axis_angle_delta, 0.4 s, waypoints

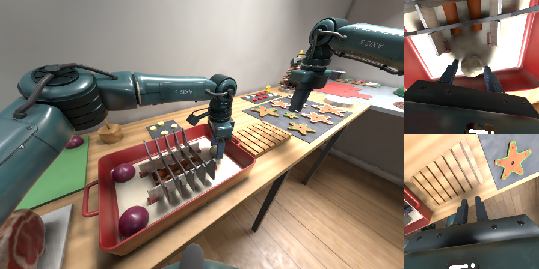R 540 -355 150, 0 1 -100, 25 -97 -1, 18. L 473 -75 32, 0 0 -100, 99 13 0, 58. Base. Head -3 34. Camera 118 -5 339, 82 -5 -57, -5 -100 0

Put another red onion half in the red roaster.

right position: 0.0 0.0 0.0
left position: -0.1 0.1 8.4
base: 0.0 0.0 0.0
